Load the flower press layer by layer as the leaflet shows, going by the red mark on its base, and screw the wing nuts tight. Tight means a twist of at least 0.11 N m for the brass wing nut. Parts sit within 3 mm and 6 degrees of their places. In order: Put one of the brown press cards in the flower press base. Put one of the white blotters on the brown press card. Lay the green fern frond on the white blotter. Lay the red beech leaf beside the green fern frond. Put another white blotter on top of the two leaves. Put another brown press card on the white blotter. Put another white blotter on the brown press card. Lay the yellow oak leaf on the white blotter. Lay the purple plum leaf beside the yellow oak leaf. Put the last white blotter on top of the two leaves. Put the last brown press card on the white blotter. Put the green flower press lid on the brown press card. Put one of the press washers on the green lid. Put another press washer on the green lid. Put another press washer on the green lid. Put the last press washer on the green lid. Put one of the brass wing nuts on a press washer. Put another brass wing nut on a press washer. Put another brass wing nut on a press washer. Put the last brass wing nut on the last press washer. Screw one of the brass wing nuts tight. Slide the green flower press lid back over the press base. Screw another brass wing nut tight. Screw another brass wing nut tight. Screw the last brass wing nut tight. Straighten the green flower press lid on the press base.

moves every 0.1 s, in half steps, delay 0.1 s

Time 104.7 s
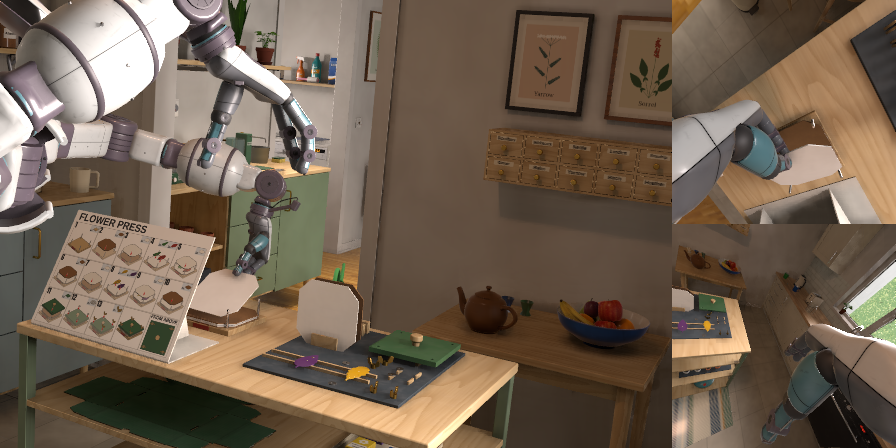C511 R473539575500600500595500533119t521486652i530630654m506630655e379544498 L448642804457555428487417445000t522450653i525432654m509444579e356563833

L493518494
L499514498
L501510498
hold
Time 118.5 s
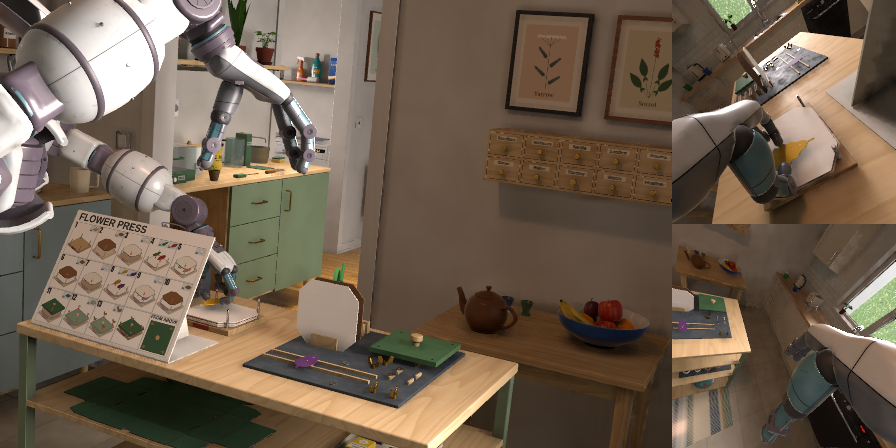C511 R473539575500600500595500533119t521486652i530630654m506630655e379544498 L435660798500600500412500548018t525469633i526416635m509445581e312562835

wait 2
L500510500500498500500
L500518500500496500500
L498518499
L500512500
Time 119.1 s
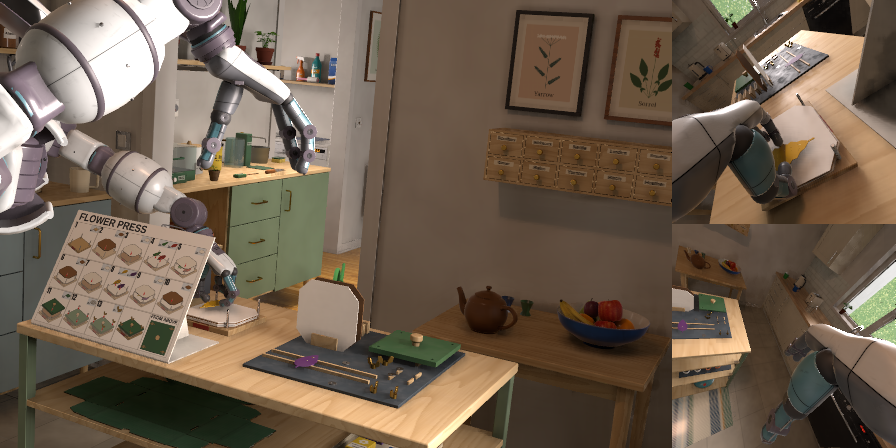C511 R473539575500600500595500533119t521486652i530630654m506630655e379544498 L435663797500600500412500547018t525469633i526416635m509445581e313562835

L500506500
hold
hold
Li500503499
Lt500499500i500501500
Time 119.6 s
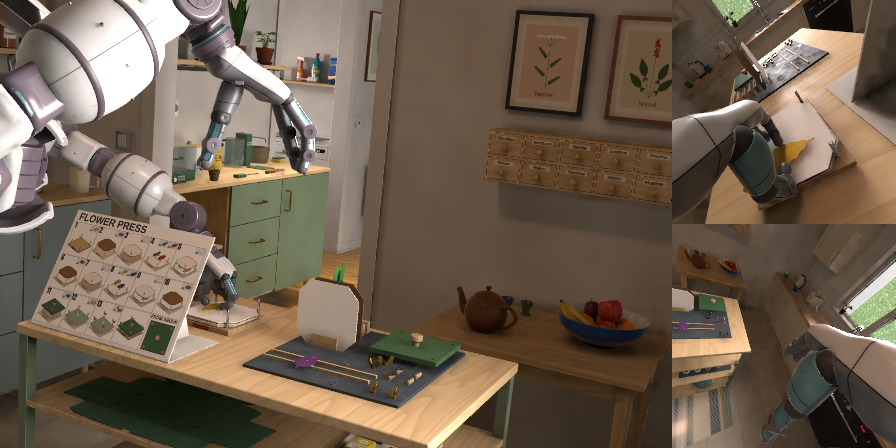C511 R473539575501600500595500533119t521486652i530630654m506630655e379544498 L435664797500600500412500547018t525469633i526416635m509445581e313562835

Lt500501500i500499500
hold
Lt500502500i500498500
Lt500502500
L500498500t500502500i500498500
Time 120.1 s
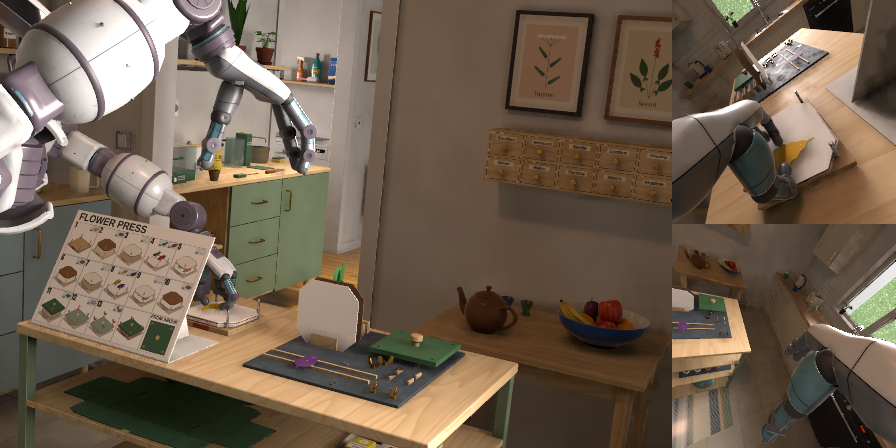C511 R473539575500600500595500533119t521486652i530630654m506630655e379544498 L435664797500600500412500547021t524471633i526414635m509445581e313562835

L500490500m500500501
L500478500m500501506
L500466500t500499500m500501509
L500464500m500501509
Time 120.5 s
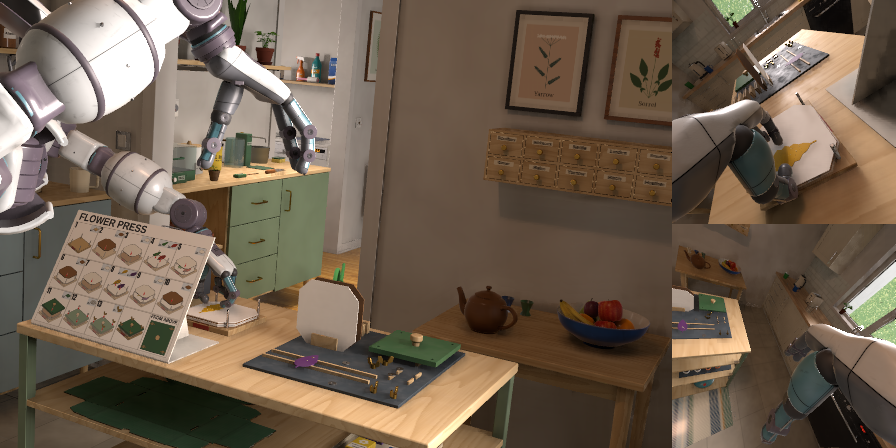C511 R473539575500600500595500533119t521486652i530630654m506630655e379544498 L435660797500600500412500547022t524472633i526413635m509446586e311561835

L500476500i499500500m500500506
hold
Lm500500502
hold
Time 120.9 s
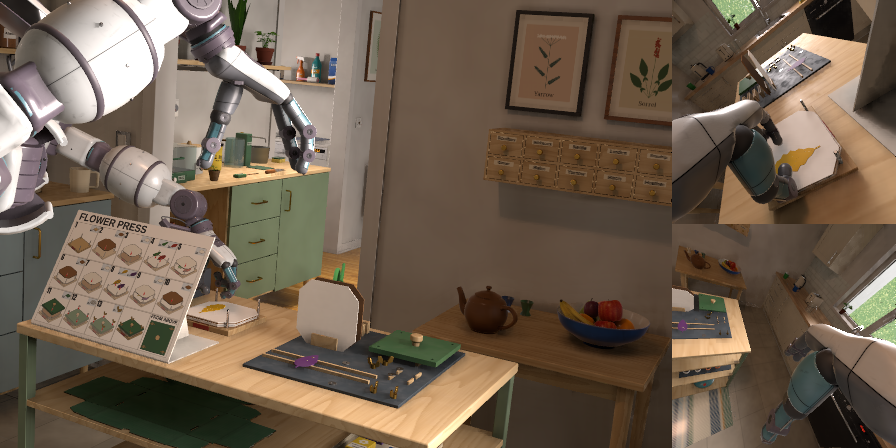C511 R472539575500600500595500533119t521486652i530630654m506630655e379544498 L435656797500600500412500547021t524471633i525413635m509446592e310561835

hold
hold
hold
L526482468t500504500i500497500
L550462436t499506501i499494501
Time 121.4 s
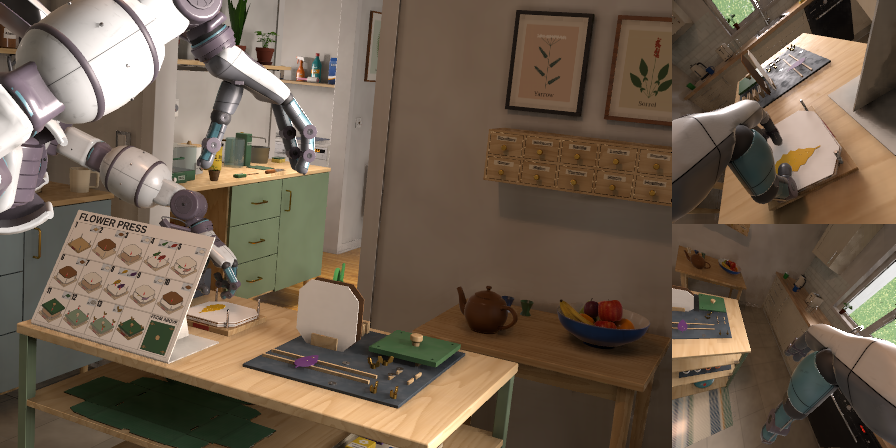C511 R472539575501600500595500533119t521486652i530630654m506630655e379544498 L436655795500600500412500547022t524471633i525412635m509446593e312561835

L562454422e569494506
L562456422500498500500t500503501e576490504
L562456422
L558460423
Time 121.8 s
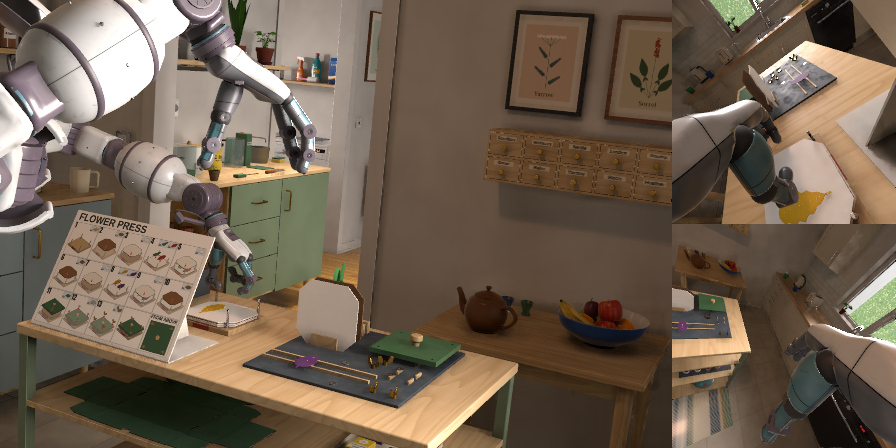C511 R473539575500600500595500533119t521486652i530630654m506630655e379544498 L450646778500600500411500546030t524476634i524407636m509446593e329560836

L560462422
L561470420
L564478419e596494486
L566484417e599494481
